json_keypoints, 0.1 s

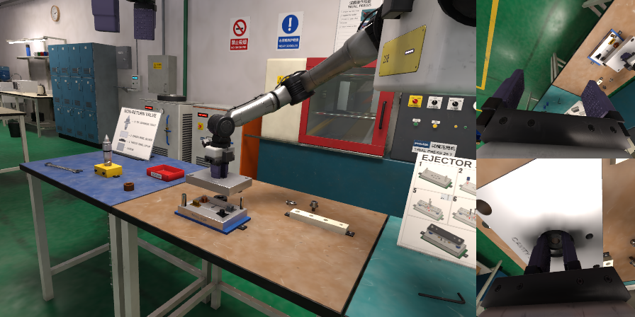R 498 -329 131, 0 -1 -100, -57 -82 1, 22. L 567 133 522, 4 -4 -100, -8 -100 4, 94. Base. Camera 289 629 439, 15 -96 -24, -98 -16 6
{"right": {"points": [498.6, -327.3, 250.6, 510.3, -311.5, 130.4, 486.7, -345.7, 130.9]}, "left": {"points": [562.8, 138.4, 641.3, 562.6, 76.4, 523.8, 572.0, 189.9, 519.2]}, "base": [0.0, 0.0, 0.000]}

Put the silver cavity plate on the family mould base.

{"right": {"points": [500.6, -280.1, 256.6, 516.5, -258.2, 136.4, 484.6, -304.4, 136.9]}, "left": {"points": [563.5, 137.9, 641.6, 563.5, 75.8, 524.1, 572.9, 189.3, 519.4]}}
